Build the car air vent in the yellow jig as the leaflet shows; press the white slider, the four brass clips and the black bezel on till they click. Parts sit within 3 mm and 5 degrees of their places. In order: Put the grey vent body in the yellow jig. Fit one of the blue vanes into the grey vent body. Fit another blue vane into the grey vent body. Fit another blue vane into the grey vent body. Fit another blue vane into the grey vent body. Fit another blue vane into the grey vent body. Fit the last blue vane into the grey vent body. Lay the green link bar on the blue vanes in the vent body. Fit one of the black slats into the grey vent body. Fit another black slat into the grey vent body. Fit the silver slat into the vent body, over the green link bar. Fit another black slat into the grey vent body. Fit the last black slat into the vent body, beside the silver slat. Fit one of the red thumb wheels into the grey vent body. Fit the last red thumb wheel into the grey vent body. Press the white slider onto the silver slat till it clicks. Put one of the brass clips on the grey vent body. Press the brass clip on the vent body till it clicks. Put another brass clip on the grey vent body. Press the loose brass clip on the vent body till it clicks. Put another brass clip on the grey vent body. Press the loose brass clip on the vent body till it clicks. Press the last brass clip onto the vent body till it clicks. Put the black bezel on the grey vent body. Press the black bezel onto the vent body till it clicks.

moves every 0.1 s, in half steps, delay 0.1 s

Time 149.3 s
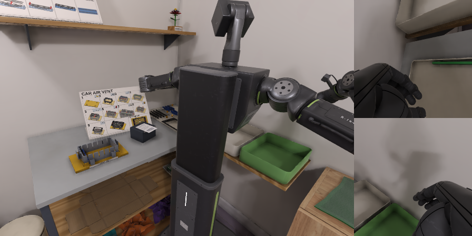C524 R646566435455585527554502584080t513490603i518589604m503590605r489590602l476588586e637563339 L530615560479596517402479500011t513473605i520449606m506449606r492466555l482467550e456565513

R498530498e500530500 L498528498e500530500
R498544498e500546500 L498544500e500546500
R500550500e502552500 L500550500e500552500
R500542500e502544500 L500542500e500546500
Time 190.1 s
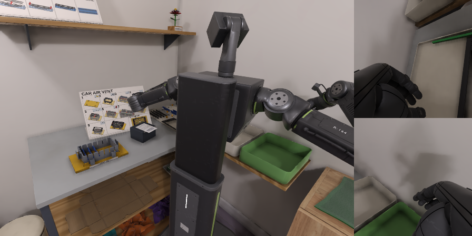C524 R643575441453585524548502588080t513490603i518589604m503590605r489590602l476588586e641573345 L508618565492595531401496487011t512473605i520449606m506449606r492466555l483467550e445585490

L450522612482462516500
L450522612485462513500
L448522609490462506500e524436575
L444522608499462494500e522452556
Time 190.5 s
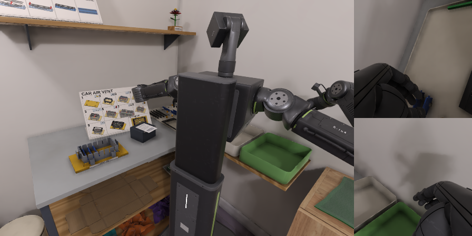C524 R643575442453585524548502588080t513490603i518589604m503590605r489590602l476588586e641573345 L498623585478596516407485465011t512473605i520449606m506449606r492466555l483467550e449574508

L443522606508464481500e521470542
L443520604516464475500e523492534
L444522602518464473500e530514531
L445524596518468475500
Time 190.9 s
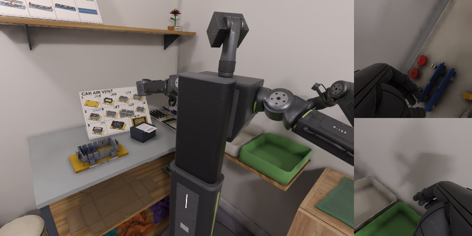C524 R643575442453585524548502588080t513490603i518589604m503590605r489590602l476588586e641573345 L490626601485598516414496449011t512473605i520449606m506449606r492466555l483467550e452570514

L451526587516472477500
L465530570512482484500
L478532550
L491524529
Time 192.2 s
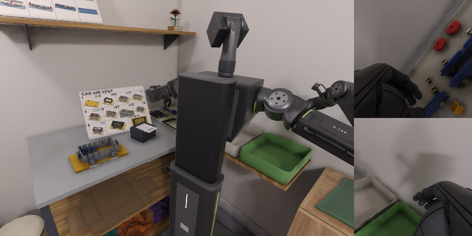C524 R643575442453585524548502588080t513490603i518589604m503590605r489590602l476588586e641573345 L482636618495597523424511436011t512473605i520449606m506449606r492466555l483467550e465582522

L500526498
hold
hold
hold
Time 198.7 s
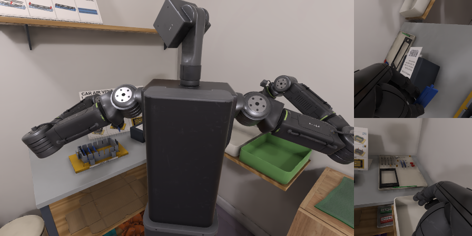C524 R580575448448585493489502599080t513490603i518589604m503590605r489590602l476588586e634573368 L417615467490596525415504448001t513468604i520454606m506454606r492465553l482466548e389584380

B470505546
B477505535
Lm500501500 B484503524
B492502512
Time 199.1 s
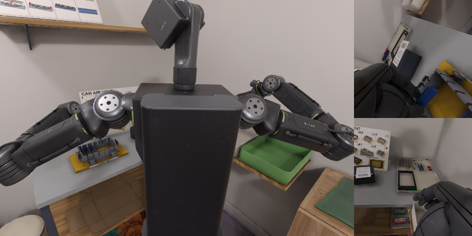C524 R567575445450585486476502597080t513490603i518589604m503590605r489590602l476588586e630573372 L403615443486596524422505437001t512469604i520454606m505455605r492465553l482466548e386584349

hold
hold
hold
hold
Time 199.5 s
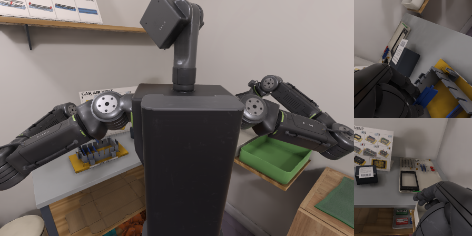C524 R566575445450585485475502597080t513490603i518589604m503590605r489590602l476588586e630573373 L402615441486596523423504436002t512469604i520454606m505454606r492465553l482466548e386584345

hold
L500518500498506497500
L499540503495510496500
L499550506495510496500
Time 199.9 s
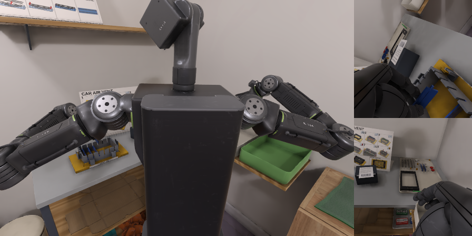C524 R566575445450585485475502597080t513490603i518589604m503590605r489590602l476588586e630573373 L402617441487597523422504437002t512469604i520454606m505454606r492465553l482466548e386584345

L499548506
L501532504
L501516502t501497500m500502499
hold
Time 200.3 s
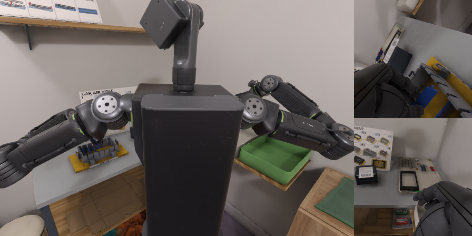C524 R566575445450585485475502597080t513490603i518589604m503590605r489590602l476588586e630573373 L402624442489597521420504440002t512469604i520454606m505454606r492465553l482466548e386584347

hold
hold
L503502501503500501500
L504506502
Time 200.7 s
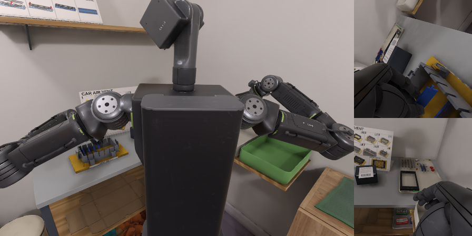C524 R566575445450585485475502597080t513490603i518589604m503590605r489590602l476588586e630573373 L402624442489597522420504440001t512468605i520454606m506454606r492465553l482466548e386584347

L507508503504500502500
L507510503
L509516506
L513522508500500500500
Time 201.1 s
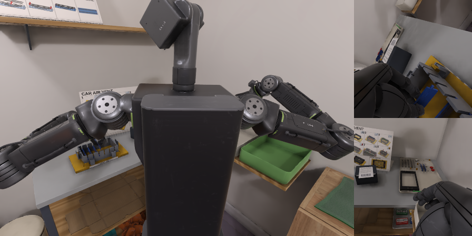C524 R566575445450585485475502597080t513490603i518589604m503590605r489590602l476588586e630573373 L403626443488597523420505440001t512468605i520454606m506454606r492465553l482466548e386585347

L514524510
L513522508
L509516506
L507510503
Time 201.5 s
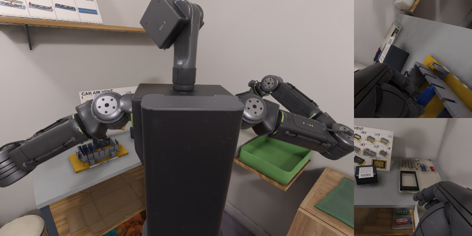C524 R566575445450585485475502597080t513490603i518589604m503590605r489590602l476588586e630573373 L405630444488597523420504440001t512468605i520454606m506455606r492465553l482466548e385585349

L503510501
L500512500
L499510498
hold
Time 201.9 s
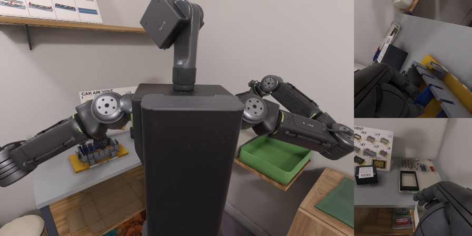C524 R566575445450585485475502597080t513490603i518589604m503590605r489590602l476588586e630573373 L406632445488597523420505440001t513468605i520454606m505455605r492465553l482466548e385586350

hold
hold
L499508498
L499516498
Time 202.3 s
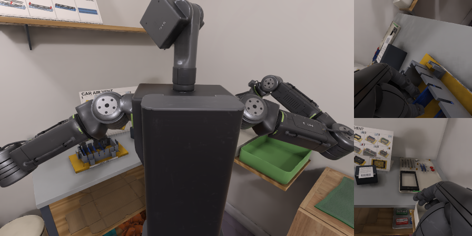C524 R566575445450585485475502597080t513490603i518589604m503590605r489590602l476588586e630573373 L406632445488597523420505440001t513468605i520454606m506455605r492465553l482466548e385586350

L499522498
L502522499t500498499m500501499e498500501
L502514499t500499500i500501500m500501500
Lt500501500i500499500m500499500
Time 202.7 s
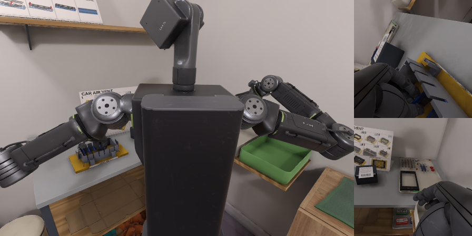C524 R566575445450585485475502597080t513490603i518589604m503590605r489590602l476588586e630573373 L406636445488597523420505440001t513468605i520454606m506454605r492465553l482466548e385586350

Lt500502500i500498500m500498500
Lt500503500i500497500m500498500
Lt500503500i500497500m500497500
Lt500504500i500496500m500495500
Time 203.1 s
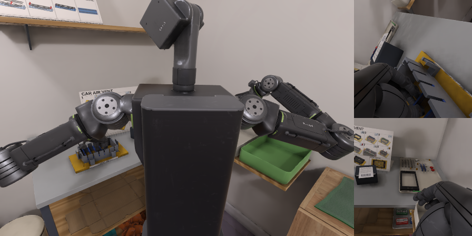C524 R566575445450585485475502597080t513490603i518589604m503590605r489590602l476588586e630573373 L406636445488597523420505440005t512470605i520452606m506453606r492465553l482466548e385586350

Lm500496500r500500501l500500501
Lt500501500m500498500r500500502
Lr500501502l500500501
Lr500500501l500500501
Lr500501501
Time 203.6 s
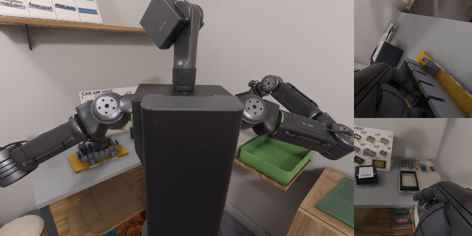C524 R566575445450585485475502597080t513490603i518589604m503590605r489590602l476588586e630573373 L406636445488597523420505440011t512473605i520449606m506449606r492466555l482467549e385586350

L499496498l501501501
L499484498
L499470498
L502458499
L502450499
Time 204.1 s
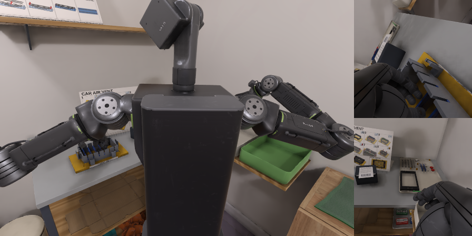C524 R566575445450585485475502597080t513490603i518589604m503590605r489590602l476588586e630573373 L405633445488597523420505440011t512473605i520449606m506449606r492466555l482467550e385585350

L500452500
L500460500
L500476500
hold
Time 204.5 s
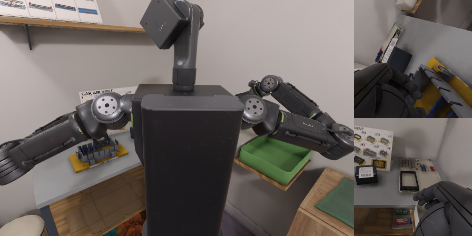C524 R566575445450585485475502597080t513490603i518589604m503590605r489590602l476588586e630573373 L406626445488597523420505440011t512473605i520449606m506449606r492466555l482467550e385584350

L501496497
hold
hold
hold
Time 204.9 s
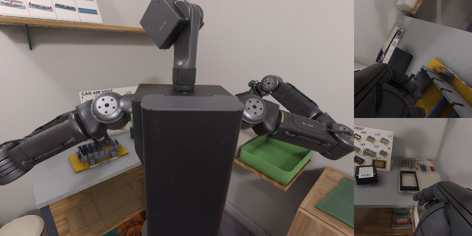C524 R566575445450585485475502597080t513490603i518589604m503590605r489590602l476588586e630573373 L406625445488597523420505440011t512473605i520449606m506449606r492466555l482467550e384584349

L509482513
L516468528501500497500
L524464547499500488500
L527470559500498476500
L534478571501498466500
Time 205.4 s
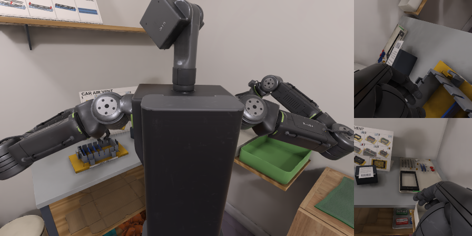C524 R566575445450585485475502597080t513490603i518589604m503590605r489590602l476588586e630573373 L408622449490597523420506440011t512473605i520449606m506449606r492466555l482467550e382582354

L539484580499496460500
L541484583497490463500
L542482585491480472500
L545478585487470480500
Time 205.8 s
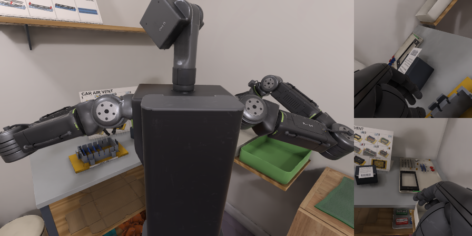C524 R565575445450585485475502597080t513490603i518589604m503590605r489590602l476588586e630573373 L416618463512597521426522437011t512473605i520449606m506449605r492466555l482467550e378577371

L550474589483464485500
L554470594482460488500
L555470593482462491500
L547472581486468493500
